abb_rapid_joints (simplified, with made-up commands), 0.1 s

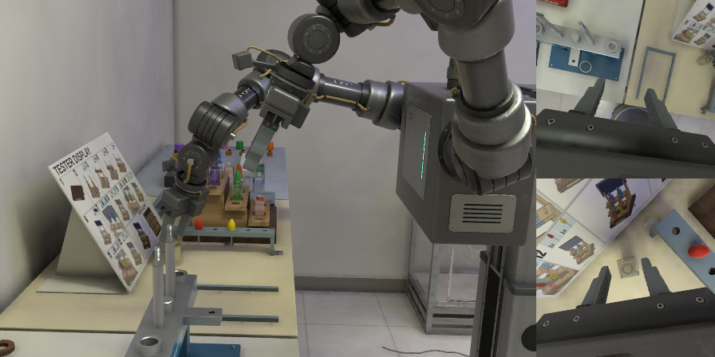R joints 106 -6 -124 70 -68 6 17, 651 -73 75, 32 -20 -93, -52 -86 0, 48. L joints 156 42 -123 130 -69 20 -7, 457 290 332, 42 0 -91, 0 -100 0, 62. Torso joints 714. Base. Camera 416 1228 529, 2 -97 -24, -100 -2 2
T_ROB_R: MoveAbsJ [106.0,-5.6,-124.3,70.3,-67.8,5.9,17.0], v10, fine, tool0;
T_ROB_R: g_MoveTo 47.9;
T_ROB_L: MoveAbsJ [155.5,42.3,-122.6,130.0,-68.5,19.8,-6.8], v10, fine, tool0;
T_ROB_L: g_MoveTo 61.7;
Set_torso [713.6];
Set_base [0.0,0.0,0.0];

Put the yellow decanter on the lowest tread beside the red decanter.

T_ROB_R: MoveAbsJ [103.3,-5.7,-125.2,69.7,-66.4,3.5,17.3], v150, fine, tool0;
Set_base [0.1,0.0,0.0];
